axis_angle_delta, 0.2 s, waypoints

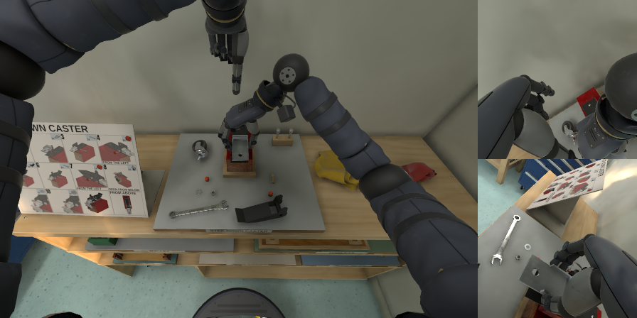R 507 -3 218, 0 0 -100, 1 100 0, 40, tips 15 18 124, 24 73 126, 6 73 125, -10 42 56, -22 42 51. L 544 5 400, 0 0 -100, -100 0 0, 72, tips 15 12 123, 15 -105 124, 6 -43 74, -10 -40 66, -21 -39 59. Base. Head 0 50. Camera 128 0 607, 64 0 -77, 0 -100 0

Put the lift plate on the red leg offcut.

right position: -0.1 0.1 -1.1; rotation: 0.00 -0.95 -0.32 1.6; gripper: 2.5; thumb: 0.2 2.0 -0.4; index: -0.1 -1.0 -0.2; middle: -0.1 -0.9 -0.2; ring: 0.0 -0.1 0.0; little: 0.0 0.0 0.0
left position: 0.0 0.0 0.0; gripper: 7.1; thumb: 0.0 0.0 0.0; index: 0.1 0.0 0.0; middle: 0.0 0.0 0.0; ring: 0.0 0.0 0.0; little: 0.0 0.0 0.0
base: 0.0 0.0 0.0
head: -0.1 0.0
